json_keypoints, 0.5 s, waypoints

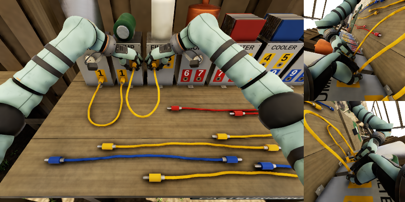R 703 -11 118, 37 19 -91, -6 98 18, 14, tips 15 27 104, 18 53 105, 3 54 105. L 702 72 118, 39 -14 -91, -7 98 -18, 13, tips 14 -26 104, 19 -50 105, 3 -54 105. Base. Head 0 27. Camera 252 1 391, 70 0 -71, 0 -100 0
{"right": {"points": [659.2, -33.6, 227.6, 704.4, -27.6, 115.3, 702.3, 5.5, 121.3], "thumb": [14.6, 27.4, 104.3], "index": [17.8, 52.9, 105.2], "middle": [3.2, 54.5, 105.2]}, "left": {"points": [655.5, 88.7, 226.9, 700.9, 88.5, 114.5, 703.2, 55.6, 120.5], "thumb": [13.9, -26.0, 104.0], "index": [18.6, -50.4, 105.3], "middle": [3.4, -53.7, 105.1]}, "base": [0.0, 0.0, 0.000], "head": [0.001, 0.473]}

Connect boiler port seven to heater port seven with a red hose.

{"right": {"points": [659.2, -34.7, 229.0, 704.4, -33.3, 115.7, 701.7, 9.0, 123.4], "thumb": [13.2, 21.8, 104.2], "index": [17.8, 56.9, 105.2], "middle": [3.8, 57.1, 105.0]}, "left": {"points": [655.5, 88.2, 228.0, 700.3, 92.6, 114.8, 703.3, 50.6, 122.4], "thumb": [12.3, -21.6, 104.3], "index": [17.6, -57.5, 105.3], "middle": [3.0, -57.1, 105.8]}, "base": [0.1, 0.0, 0.000], "head": [0.002, 0.474]}
